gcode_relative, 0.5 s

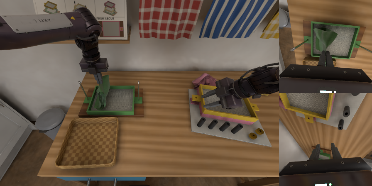R 480 -298 170, 31 42 -85, -94 0 -34, 36. L 600 199 182, 0 0 -100, 0 -100 0, 2. Base. Head 0 47. Camera 135 -1 595, 68 0 -73, 0 -100 0

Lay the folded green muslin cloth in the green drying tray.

T2 G91 G1 X-0.6 Y-27.6 Z-19.2 A-2.9 B-0.1 C0.0 S0.0
